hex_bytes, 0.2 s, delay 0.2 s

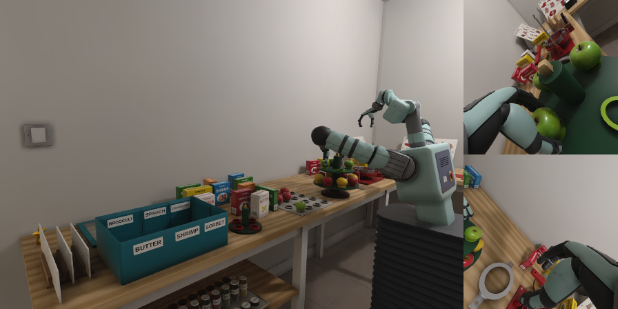R 843 67 1725, 0 100 0, -65 0 76, 51, tips 12 7 104, 18 71 105, 4 71 105. L 561 288 1602, 0 100 0, -32 0 -95, 53, tips 13 -4 104, 18 -69 106, 3 -70 105. Base. Camera 479, 0 15 99, 100 -1 0

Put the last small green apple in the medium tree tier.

8008008008008008005C68008008008008008008008008007F68167328008008003637F38228008017D38017FF7D1801800800800
